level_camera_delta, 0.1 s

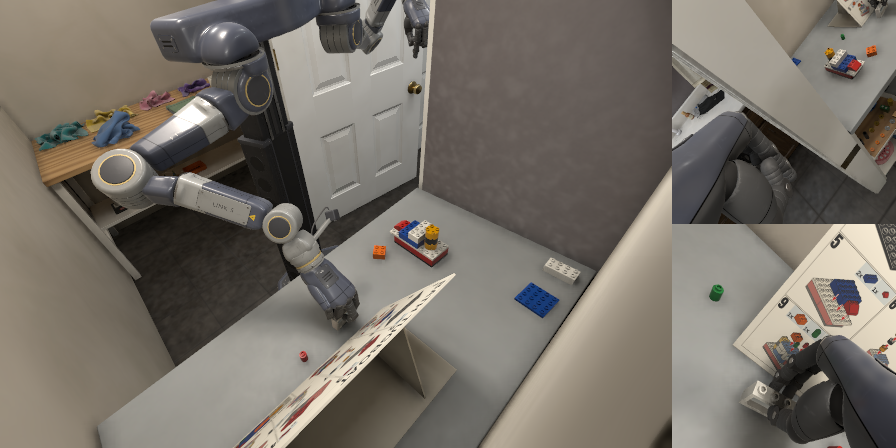R -61 606 382, 0 100 0, 72 0 -70, 10, tips 15 34 124, 25 58 126, 6 59 125, -10 40 58, -21 40 53. L 202 302 1046, 1 100 0, -33 0 95, 0, tips 21 -44 80, 17 -48 125, 6 -43 75, -10 -41 66, -23 -38 59. Base. Camera 651, -9 67 73, 99 13 0

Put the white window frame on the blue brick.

R507473508500500500490t503526490i497486495m499488494r500501498l500500499 L500500500500500500500t501499500i500500500m500500500r500500500l500500500 B500500500
